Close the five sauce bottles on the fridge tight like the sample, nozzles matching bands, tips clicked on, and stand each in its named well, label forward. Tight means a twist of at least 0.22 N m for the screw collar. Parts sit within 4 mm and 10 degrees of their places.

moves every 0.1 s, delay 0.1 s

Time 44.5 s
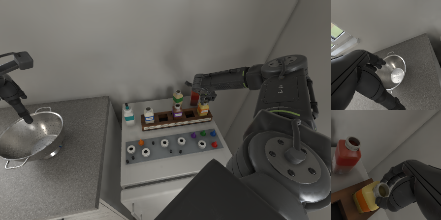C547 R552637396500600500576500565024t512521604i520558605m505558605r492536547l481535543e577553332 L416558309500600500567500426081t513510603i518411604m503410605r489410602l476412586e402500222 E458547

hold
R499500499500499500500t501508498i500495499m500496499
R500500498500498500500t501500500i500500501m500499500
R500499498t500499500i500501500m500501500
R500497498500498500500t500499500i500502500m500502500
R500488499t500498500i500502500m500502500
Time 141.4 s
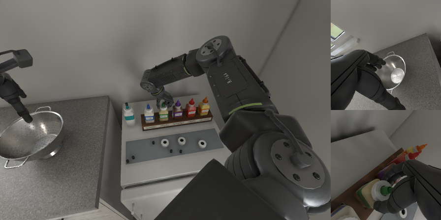C547 R495635386486598489580517557042t511512605i520567605m504567606r491535547l482535543e540547345 L417557309500600500567500426081t513510603i518411604m503410605r489410602l476412586e403499222 E458547

R499499499500429501500t501500500i500499500m501500499r500499503l500499502e551517492 Le499503501
R499498500501429501500m501499499r500499506l500499504
R499498499501429501500
R499499498501429501500r500499504
R499499497500429501500r500500502l500500501
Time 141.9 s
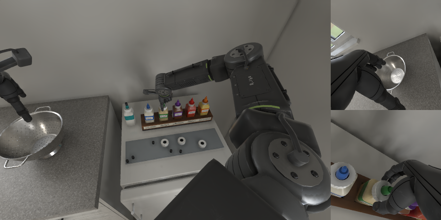C547 R495635386503598482489518598043t512511605i520566605m505567605r491534553l481534547e558551341 L416557309500600500567500426081t513510603i518411604m503410605r489410602l476412586e403500222 E458547

R500499498500432501500l500500501
R500498499500435501500
R500498499500437501500l501500501
R499498499500436502500
R499499498500434502500
